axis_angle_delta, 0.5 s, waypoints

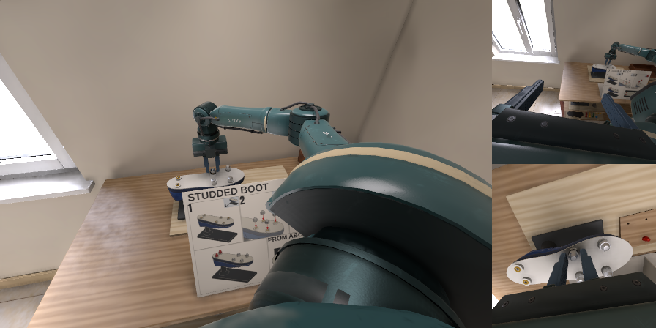R 506 -451 177, 0 1 -100, -69 -72 -1, 24. L 266 310 600, 64 -62 -45, -74 -66 -13, 110. Base. Head -54 38. Camera 80 -70 633, 46 -64 -62, -81 -59 0

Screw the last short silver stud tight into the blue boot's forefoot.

right position: 0.0 0.0 0.1; rotation: -0.01 -0.01 1.00 61.8
left position: 0.0 0.0 0.0
base: 0.0 0.0 0.0
